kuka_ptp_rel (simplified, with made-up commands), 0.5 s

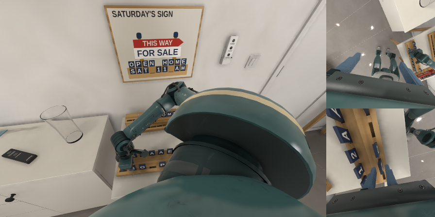R joints 63 51 -100 115 -120 71 33, 340 -198 70, -1 -1 -100, -63 78 0, 25. L joints 145 37 -113 98 -46 98 -124, 383 163 541, 0 0 -100, 0 -100 0, 110. Torso joints 472. Base. Head -58 40. Camera 74 -72 649, 41 -65 -64, -85 -53 0

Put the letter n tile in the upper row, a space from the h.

R: PTP_REL {A1 -2.00, A2 -1.17, A3 -0.64, A4 -2.80, A5 -1.62, A6 -2.03, A7 -0.49}
R: GRIP(0.0)
